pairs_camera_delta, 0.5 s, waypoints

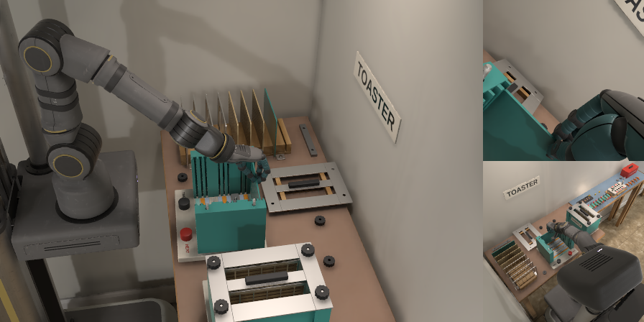R 31 38 1281, 20 72 67, 97 -22 -5, 0, tips 13 35 104, 18 44 105, 4 45 104. Base. Camera 1009, 0 -76 -65

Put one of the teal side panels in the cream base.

position x=+3 y=-23 z=-13 rotation rx=+0.5 ry=-0.3 rz=+0.4 grip=+4 thumb thumb_x=+0 thumb_y=-5 thumb_z=+0 index index_x=-1 index_y=+3 index_z=+0 middle middle_x=-1 middle_y=+3 middle_z=+0 | base forward=+0 left=+0 turn_left=+0.0
